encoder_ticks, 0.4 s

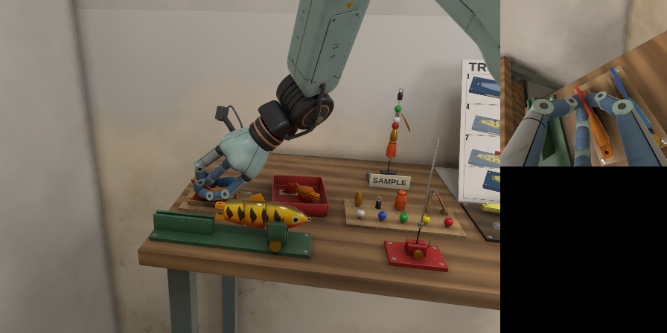R joints 28 47 92 76 46 20, 601 -142 892, 53 46 -71, -14 -78 -61, 1, tips 0 -8 145, 9 5 146, -6 1 145. Torso joints 288. Base. Camera 31 216 1207, 71 -59 -37, -63 -78 2
2362,2580,3092,2914,2567,2280,1,0,-8,145,9,5,146,-6,1,145,288,0,0,2048

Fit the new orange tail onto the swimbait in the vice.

2362,2574,3094,2910,2568,2285,16,0,9,134,-17,-9,126,16,-10,128,288,0,0,2048
